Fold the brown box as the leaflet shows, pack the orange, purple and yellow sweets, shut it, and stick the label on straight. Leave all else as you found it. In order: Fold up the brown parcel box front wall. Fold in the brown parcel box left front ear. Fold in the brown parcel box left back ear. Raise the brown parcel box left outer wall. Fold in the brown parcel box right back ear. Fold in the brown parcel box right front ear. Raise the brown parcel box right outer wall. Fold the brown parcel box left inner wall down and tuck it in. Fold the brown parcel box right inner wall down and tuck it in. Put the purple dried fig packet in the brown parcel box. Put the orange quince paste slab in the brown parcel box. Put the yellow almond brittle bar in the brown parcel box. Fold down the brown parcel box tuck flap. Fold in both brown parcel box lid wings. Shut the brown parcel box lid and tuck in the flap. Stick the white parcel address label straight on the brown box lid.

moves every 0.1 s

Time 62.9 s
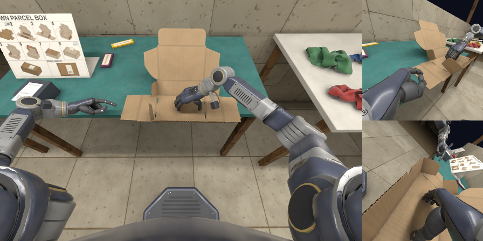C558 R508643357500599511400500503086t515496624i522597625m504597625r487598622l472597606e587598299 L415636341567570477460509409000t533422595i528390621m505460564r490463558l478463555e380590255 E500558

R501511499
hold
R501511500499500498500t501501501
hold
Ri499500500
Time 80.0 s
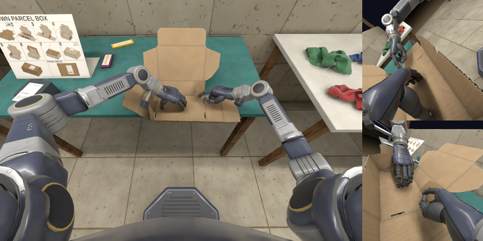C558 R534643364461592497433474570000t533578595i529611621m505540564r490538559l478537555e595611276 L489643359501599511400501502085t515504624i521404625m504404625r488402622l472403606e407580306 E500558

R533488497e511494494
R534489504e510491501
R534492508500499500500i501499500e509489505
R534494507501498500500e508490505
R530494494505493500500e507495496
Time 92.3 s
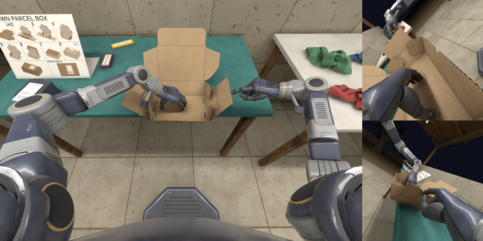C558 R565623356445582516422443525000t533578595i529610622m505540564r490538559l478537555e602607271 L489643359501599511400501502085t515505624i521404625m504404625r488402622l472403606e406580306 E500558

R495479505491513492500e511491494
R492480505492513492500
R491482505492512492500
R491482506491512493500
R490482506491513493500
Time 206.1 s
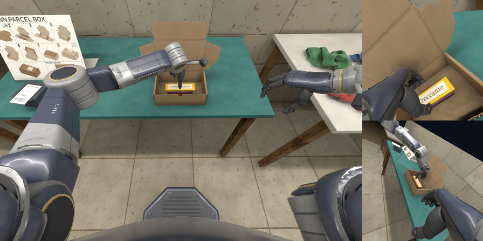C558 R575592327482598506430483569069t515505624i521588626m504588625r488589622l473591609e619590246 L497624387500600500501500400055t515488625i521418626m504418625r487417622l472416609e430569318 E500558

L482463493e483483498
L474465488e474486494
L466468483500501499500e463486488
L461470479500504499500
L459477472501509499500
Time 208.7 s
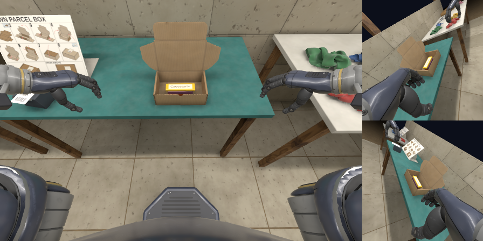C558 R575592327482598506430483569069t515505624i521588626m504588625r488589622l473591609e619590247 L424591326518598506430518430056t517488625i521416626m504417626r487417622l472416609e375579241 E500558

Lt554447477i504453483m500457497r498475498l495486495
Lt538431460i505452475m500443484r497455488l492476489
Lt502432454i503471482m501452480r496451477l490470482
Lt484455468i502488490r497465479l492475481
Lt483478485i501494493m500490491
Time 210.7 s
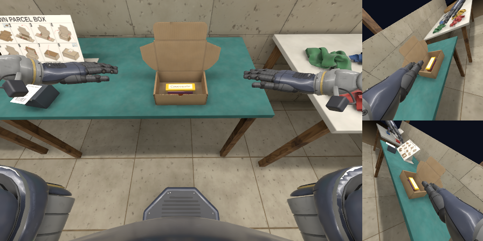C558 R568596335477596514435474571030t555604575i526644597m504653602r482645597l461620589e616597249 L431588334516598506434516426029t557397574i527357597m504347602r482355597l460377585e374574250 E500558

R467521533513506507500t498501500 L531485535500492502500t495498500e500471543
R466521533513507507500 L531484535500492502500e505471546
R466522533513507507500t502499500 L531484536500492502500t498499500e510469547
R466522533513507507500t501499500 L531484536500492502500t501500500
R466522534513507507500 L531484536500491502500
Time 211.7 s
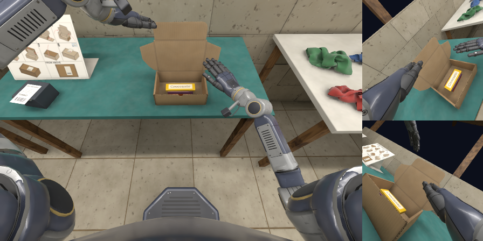C558 R531619373465572560464431562030t555604574i526644597m504653602r482645597l461621588e585623258 L464572374506600506458508410029t556396574i527357597m504347602r482355597l460377585e393543297 E500558

R481507524505503503500 L529488532501492502500
R484503523503502501500 L526493527500494502500
R486500521502501500500 L523504521500496501500e529495519
R488498519 L521513516
R490498516 L516514510
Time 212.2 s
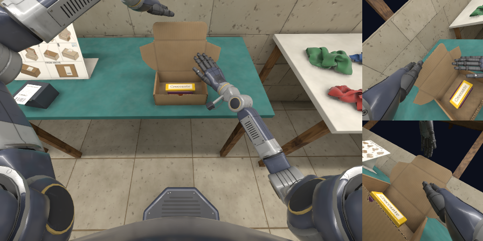C558 R523621386465568564467427560030t555604574i526644597m504653602r482645597l461621588e582621269 L478571388503600506467507406029t556396574i527357597m504347602r482355597l460377585e410539309 E500558

R492498511 L511512506
R496498505 L506506502
L502501500
R500499499
hold
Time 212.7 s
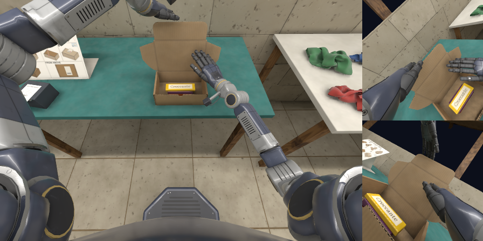C558 R521621389465568564467427560030t555604574i526644597m504653602r482645597l461621588e581620273 L481575390503600507467507406029t556396574i527357597m504347602r482355597l460377585e413541311 E500558

hold
hold
R499499499
hold
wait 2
L500504497
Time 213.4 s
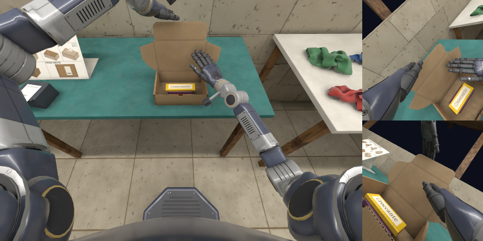C558 R520621389465568564467427560030t555604574i526644597m504653602r482645597l461621588e581621273 L481575390503600507467507406029t556396574i527357597m504347602r482355597l460377585e412541311 E500558

L500508494
Rl500499500 L500511490501500500500
L500511486502500500500
L499510483504500499500i500501502
Rl499504495 L500511482506500498500i500501502e483503490
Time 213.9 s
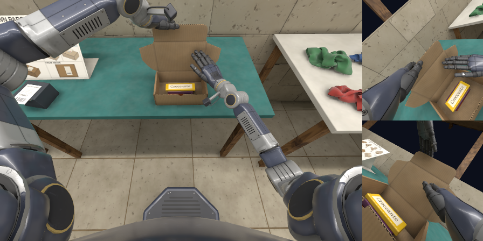C558 R520621389465568564467427560030t555604574i526644597m504653602r483645598l461618591e581621273 L481580385504599511467511406030t556396574i526355594m504347602r482355597l460377585e407543308 E500558

L500514482507500498500i500501502
Rl499504495 L500517484508500497500i501503504
L501520487508500497500
Rm500501498 L501522489508500497500
Rm500501498 L500524491508500497500
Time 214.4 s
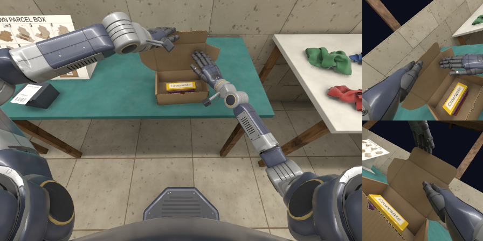C558 R520621389465568565467426559030t555604574i526644597m505653603r482645598l461620589e581621273 L482588379511594531468533411033t556396574i527351590m504345600r482355597l460377585e398549303 E500558

L500526492508500497500i500506508
Rm499501499e501499502 L500528495508500498500m500502503e494529496
L500530499507499498500i499507509e497533496
L500530502507499497500i499508510e499537495
L500527502508499497500i498509510m499502502l501501501
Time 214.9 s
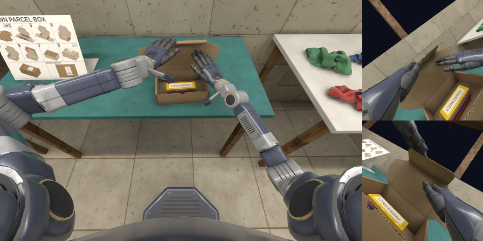C558 R520621390465568564467427560030t555604574i526644597m504654601r482645597l461620589e582620274 L484599377517585549471552420030t556396574i528355595m505347602r482355597l460377585e394567299 E500558

L500524502508499497500i498509510m499501501
L500522503509499496500i497508508
L500522506509499496500m500499499
L500522509508499497500l500501501
L500521510508499497500i497504504l500501502
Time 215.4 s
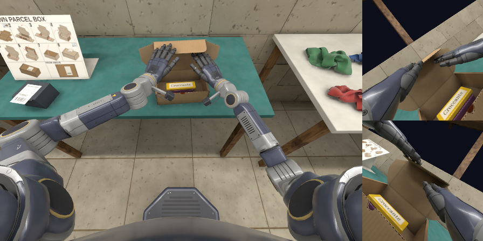C558 R520621389465568564467427560030t555604574i526644597m504654601r482645597l461620588e581620274 L485608380522575563474566430028t556396574i528360600m504347602r482355597l461377584e397591291 E500558

L500521510509499497500i497503503
L500518508507499497500i497502502
L500515506505500497500
L499511504l499502503e509513492
Li499500500r500502503e503502499
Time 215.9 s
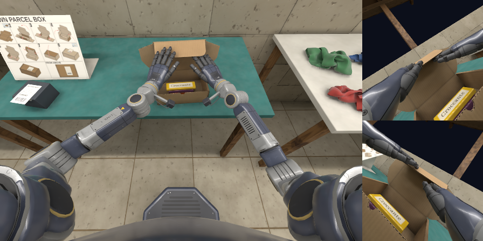C558 R520621390465568564467427560030t555604574i526644597m504653603r482645597l461621588e581620274 L485614384526564572477577440027t556396574i525361602m504346601r482353595l460375583e405608282 E500558

Li499499500
L499505501498499500500i500499499r500503504l500505506
Rm501501498 L499505501i500498499r500503503l500506506
Li501497496l500506506
Rm501502497 L499504500i502497496r500503503l499506506
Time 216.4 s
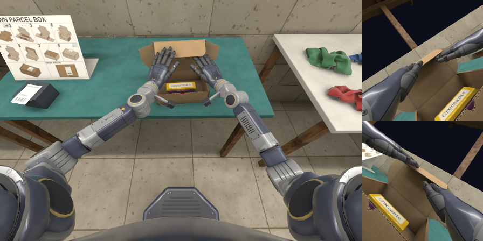C558 R520622390465568564467427560029t555604574i526644597m504651604r482645597l461621588e581620274 L485614384524564573477577440029t556396574i525358599m504346602r483354596l461377585e405608282 E500558

Rm501503497 L499499499495500500500r500503504l499506505
Rm501504496 L499493498491500501500r500503504l499502501
L498486496489500502500r500502502l499501499
L497479493487500503500r500499499l499500498e481445528
Rm499500500 L496474491486500503500r500498498l498499496e482436527
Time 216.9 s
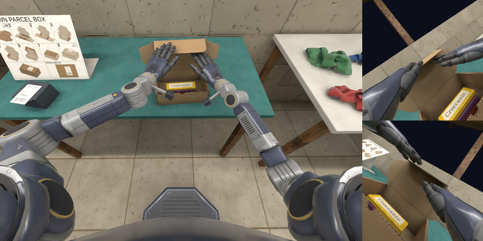C558 R520621389465568564467427560031t555604574i526644597m505655600r482645597l461621588e582620273 L484606381522576562474565429029t556396574i527357597m504346602r483356599l461380589e398591291 E500558

R500500498m499499501 L494471490485501502500r500498498l498498495
R504498492497498502500 L492470489486502500500l498498495
R510496485493496504500m500499501 L490470488487502498500l500500497
R515495479489494506500 L488471487486503496500l501501501
R517494476487493508500 L485472487486503494500l501500502
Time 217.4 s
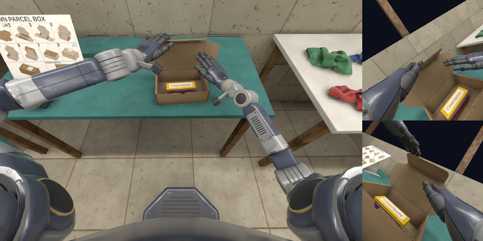C558 R524620384458572556468431565030t555604574i526644597m504653602r482645597l461621588e587619270 L480593375525587542472548417029t556396574i527357597m504346602r483355598l459379584e390559294 E500558

R518493478486494508500 L480478490485503492500
R518492481486494507500 L476485493485502489500l501500502e487471478
R519490485485495507500 L473491497486501487500l501500500e486496479
R520488489484496508500 L471496499486501486500e487514482
R520487492483497508500 L471498500486501486500l500499499
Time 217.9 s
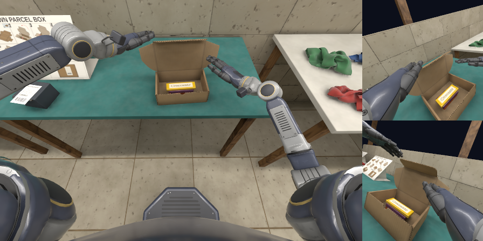C558 R535615373441576528471448580030t555604574i526644597m505653602r482645597l461621588e596614268 L465586372546588515478528407029t556396574i527357597m504346602r483355598l461378585e382549283 E500558

R520487494483498508500l500499500 L473499500487501487500
R520487495483499508500 L473500500487501488500
R520487496484499508500 L473500500487501488500
R520487496484498507500l499504495 L473500500487501487500e500519498
R520487496484498507500 L473500500487501487500
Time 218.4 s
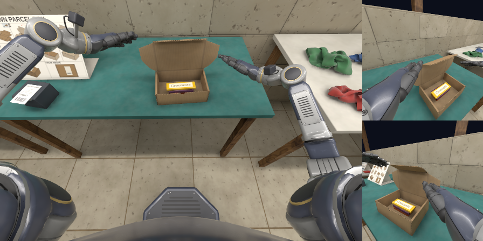C558 R545607370430572503474471592030t555604574i526644597m505653602r482645597l461619590e603605273 L451585372566575494481509402029t556396574i527357597m504346602r483355598l460377585e380563279 E500558

R519487496484498508500 L475501501487501487500
R519487496484498508500 L477504502487500488500
R519487498483499507500 L481508505487500488500
R517487501483500507500 L486512508487500488500
R515487506484501508500 L490515511487499488500
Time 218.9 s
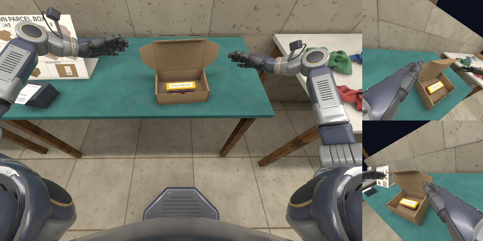C558 R555600369421558481475497597030t555604574i526644597m505653602r482645597l461621588e607596279 L441588374581554478480490403029t556396574i527357597m504346602r483355598l460377585e383570283 E500558

R513488510485501507500e502478519 L493518512487499489500e514507519
R511487514485502507500 L496516511489499491500
R510487516485503507500 L498513508492499493500
R507488515488503506500 L499507504496499496500
R505490511491502504500
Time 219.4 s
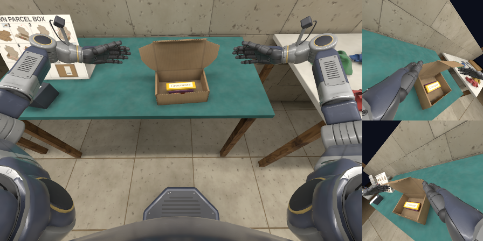C559 R560593377413541471478520595030t555604574i526644597m505653602r482645597l461621588e606586289 L439595379588539472480477405029t556396574i527357597m504346602r483355598l460377585e388574289 E500558

R503495505495501502500
hold
hold
R500499499500500500500
hold
Rl500499500
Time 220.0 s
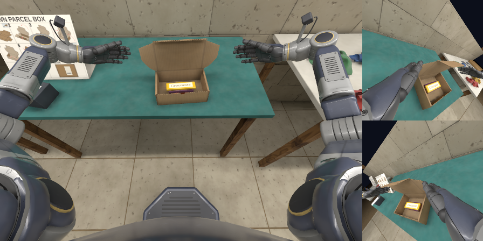C559 R560593378413539470478523595030t555604574i526644597m505653602r482645597l461621588e605584292 L439595379588539472480478405029t556396574i527357597m504346602r483355598l460377585e388574290 E500558

hold
hold
Rl499504495
hold
hold
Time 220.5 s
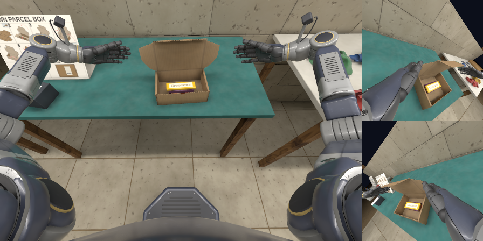C558 R560593378413539470478523595030t555604574i526644597m505653602r482645597l461620589e605584292 L439595379588539472480478405029t556396574i527357597m504346602r483355598l460377585e388574290 E500558

R500500498 L501499498
R500500496500501500500 L501499497 B502499501
R500499494 L500499496 B504498502
R501500492 L500500495500501500500 B506497504
R501500490 L501500494 B507496505
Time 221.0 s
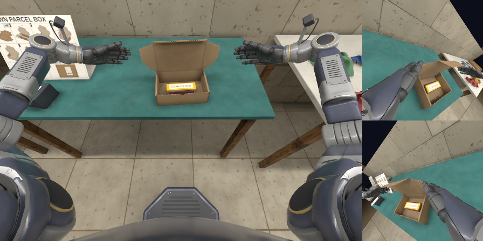C558 R560593375412539471479523595030t555604574i526644597m505653602r482645597l461621588e606585289 L440595377588539471479478405029t556396574i527357597m504346602r483355598l460377585e388575289 E500558

R500500488500501500500 L500499493500501500500 B508495505
R500500486 L500499491500501500500 B510494506
R501499484500501500500 L501499490500502500500 B511493507
R500500484500502500500e507506485 L501499491 B512492507
R500500483 L501499490500502500500 B513492507
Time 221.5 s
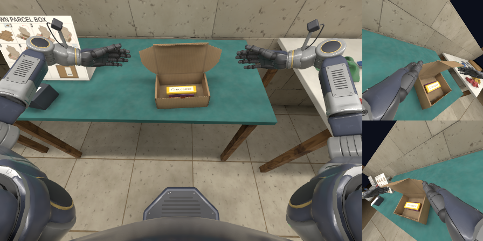C558 R560593368412539474482523596030t555604574i526644597m505653602r482645597l461621588e609589281 L440594373587539469477478405029t556396574i527357597m504346602r483355598l460377585e386576286 E500558

R500499482500501500500 L500499489 B513492508
R500499482500502500500 L500500489500502500500 B513492509
R499499482 L499500489 B513492509
R499500482500501500500 L500499489500502500500 B513492508
R500500483500501500500 L500499490e497498496 B513492507
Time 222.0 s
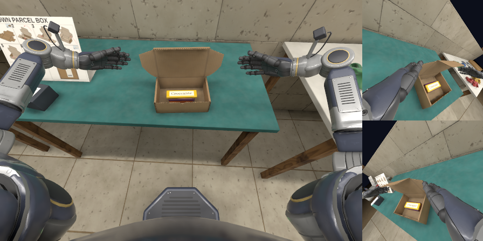C558 R560593359411539476484523596030t555604574i526644597m505653602r482645597l461621588e611594272 L440594367586539467474477406029t556396574i527357597m504346602r483355598l460377585e384577282 E500558

R500499485500501500500 L500499491500502500500e498499496 B512493507
R499499486500501500500 L500499492e498499497 B510494506
R499500487500501500500 L499500492500501500500 B509494505
R499499489 L499499492 B508495505
R499499492 L500499494500501500500 B506496504
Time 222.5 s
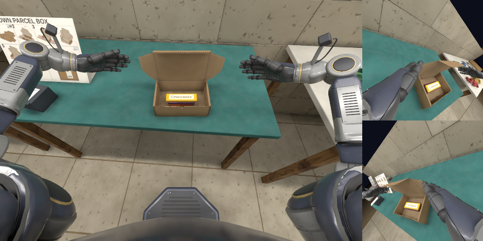C558 R560593353411539478486522596030t555604574i526644597m505653602r482645597l460621588e612597266 L439594364585539465472477407029t556396574i527357597m504346602r483355598l460377585e382577280 E500558

R499500494 L500500496 B504498503
R500499495500501500500l500499500
Re502498498
R499499498500500500500
Rl499504495
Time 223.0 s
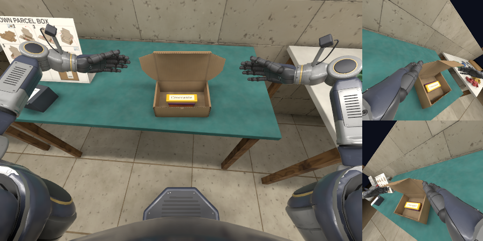C558 R560592351411539479487523597030t555604574i526644597m505653602r482645597l461618591e613597264 L439594363585539464471477407029t556396574i527357597m504346602r483355598l460377585e382577279 E500558

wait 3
R500499499
hold
hold
Le502504502
Le506513503
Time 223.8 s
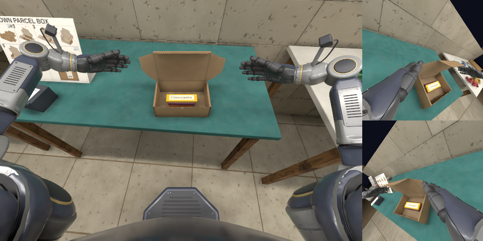C558 R560593351410539479487523596030t555604574i526644597m505653602r482645597l460621588e612597265 L439594363585539464471477407029t556396574i527357597m504346602r483355598l460377585e383577279 E500558

Le510521504
Le512523505
Le514523506
Le515521507
Le516520508
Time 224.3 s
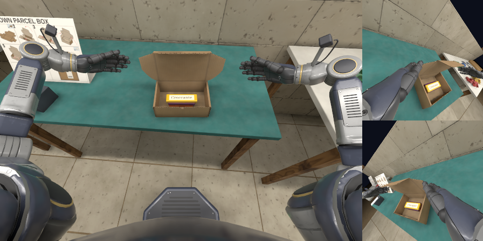C558 R560593351410539479487523596030t555604574i526644597m505653602r482645597l460621588e612597264 L439595363585539464472477407029t556396574i527357597m504346602r483355598l460377585e389589281 E500558

Le517519508
Le517517509
Le518515509
Le518514509
R499502509500498500500 L503502502500497500500
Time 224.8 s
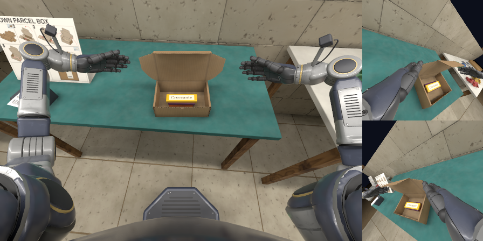C558 R560593351410539479487523596030t555604574i526644597m505653602r482645597l460621588e612597264 L439594363585539465472477407029t556396574i527357597m504346602r483355598l460377585e398599285 E500558

R497506522500497500500 L507506507500494500500
R493508531500495500500 L516506509500494500500
R489509535500495500500 L527503507
R480506527500496500500e489490530 L532500505
R470502513e492496516 L532499503501499500500
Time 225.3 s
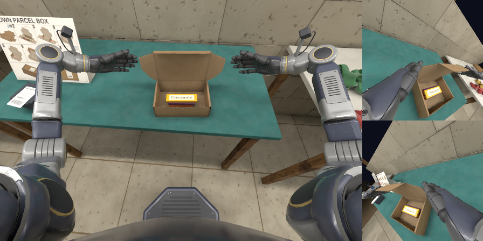C559 R554597366413539471479523595030t555604574i526644597m505653602r482645597l460621588e608592280 L450597367587539470478477405029t556396574i527357597m504346602r483355598l460377585e403603285 E500558

R466500503l500499500 L525499496
R468499499501501500500 L516500489
R478499493 L511500485500499500500
R488501485500502500500l499504495 L510500484500497500500
R491501482500504500500 L511501484500495500500i500501501
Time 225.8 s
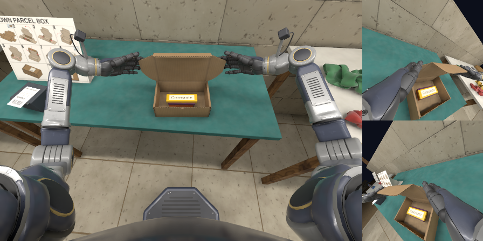C559 R541597365412539472480523595030t555604574i526644597m505653602r482645597l461618591e606596280 L460597363588539474481478404030t556396574i527356596m504346602r483355598l460377585e405608281 E500558

R489501482500505500500 L514501484500495500500r500500499
R485500484500506500500e503507484 L516500486499493500500i500500501
R483500486500508500500 L517500488499492500500i500499500r500501500
R481501487500509500500 L517500488500491499500r500501501
R480501487500510500500r501499501l500503496 L518501488500491499500r500500501
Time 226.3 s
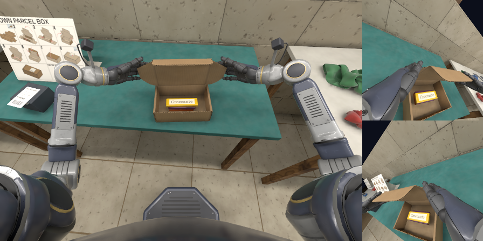C558 R534598358409540486495523597031t555604574i526644597m504654600r482646596l460620588e607601271 L467598357591539488497477403030t556396574i527356597m503345600r482355597l460377584e409616273 E500558

R477501486500509500500l501503495 L521501488500492500500i500499498
R476501487500509501500m501498503r501498502 L523501489500492500500i499500500m502502502l501501501
R477501489500511501500m501498503l501504494 L522501490500490499500m502502502
R477501490501512500500i501499501l501503495e497507496 L521502491500488500500l501501501
R477501490501513500500m501499501r500501500l501503494 L521502491500488500500i501501500
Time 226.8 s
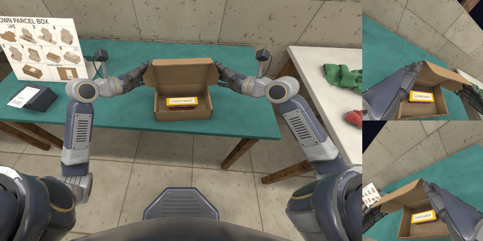C558 R524598354408539504514523596031t555604574i526646594m504653602r483644598l460622587e606606265 L476598353592539506516477404030t556396574i526355596m505347602r483355598l460377585e418624265 E500558

R476501490500513500500m501500500l500500498 L521502491500488500500i501501500m499499500
R478501491500511500500i502496505l499499500 L519502492500489500500
R481501493501509500500r500500499 L517501494500492500500i502502502l499500500
R487500495501504500500i503495506r500499500l500499500 L512501496500497500500i502503502m500500499
R492500497500500500500i503493508l499503496e499499505 L508501497i503503502m500499498
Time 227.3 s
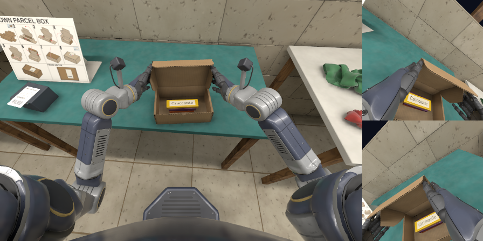C558 R515598351412539527537522590033t555604574i525648591m504655600r483645598l461619590e598613265 L484598351588539527537478410031t556396574i525354594m504346602r483355598l460378585e426628261 E500558

Re503495504 Li503503502m500500499
Ri504493508m501498502l499504495 Li503502501
Ri504493508m501498502r500501500 Li504502500m500501501
R497500498i504493509m501497502 L503501498
R503499499500495500500i504492509m501497503 L496500499500505500500i504501499m500501501
